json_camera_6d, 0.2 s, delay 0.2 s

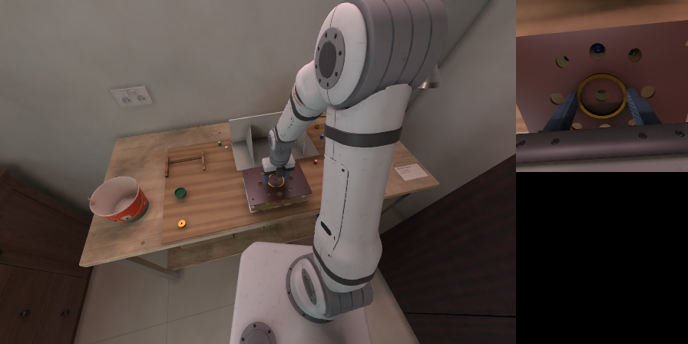R 72 30 752, -1 59 81, 97 -18 14, 67. Base. Head 5 54. Camera 1543, 0 -59 -81
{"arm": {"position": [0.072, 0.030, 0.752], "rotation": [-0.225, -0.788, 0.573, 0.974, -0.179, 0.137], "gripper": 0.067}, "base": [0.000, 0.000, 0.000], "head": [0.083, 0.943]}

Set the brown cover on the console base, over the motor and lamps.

{"arm": {"position": [0.071, 0.034, 0.759], "rotation": [-0.226, -0.788, 0.573, 0.974, -0.180, 0.138], "gripper": 0.058}, "base": [0.000, 0.000, 0.000], "head": [0.082, 0.943]}
